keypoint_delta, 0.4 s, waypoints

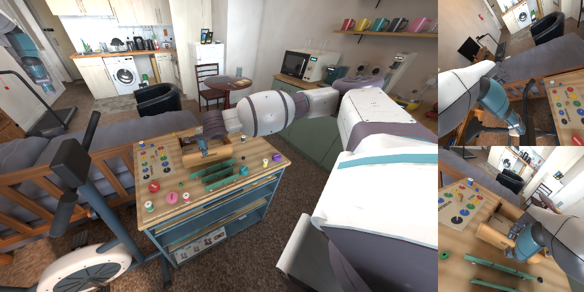R -77 477 535, -2 100 6, -34 -6 94, 24, tips 21 36 153, 30 80 155, 6 81 155. L -491 129 430, 0 100 0, 73 0 -68, 119, tips 22 14 152, 30 -130 154, 6 -130 154. Camera 620, 0 64 77, 100 0 0

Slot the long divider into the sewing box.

R554546479496502513485495517t500500501m500500500 L500500500499500500499500500
